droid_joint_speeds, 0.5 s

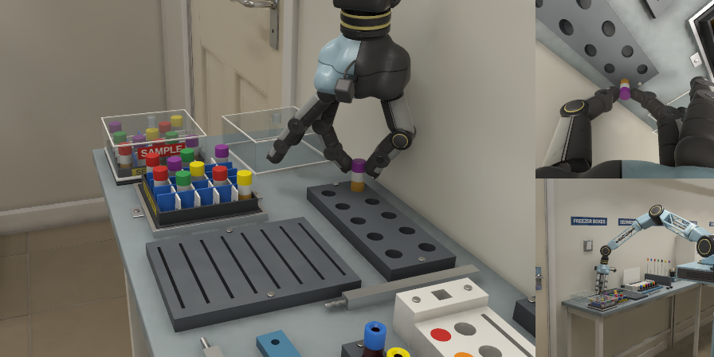R joints 18 64 41 83 -47 44 -96, 856 114 63, 10 10 -99, -68 74 0, 15, tips 0 -20 176, 30 111 168, 0 18 178, -30 109 169. Torso joints 591. Camera 439 -536 370, 36 84 -41, 92 -39 1

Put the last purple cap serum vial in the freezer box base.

[0.06, -0.14, 0.11, 0.05, 0.05, 0.13, -0.03, 1.00, 0.000, 0.000, 0.000, 0.000, -0.011, 0.007, 0.000, 0.000, 0.000, 0.000, -0.011, 0.005, -0.001]
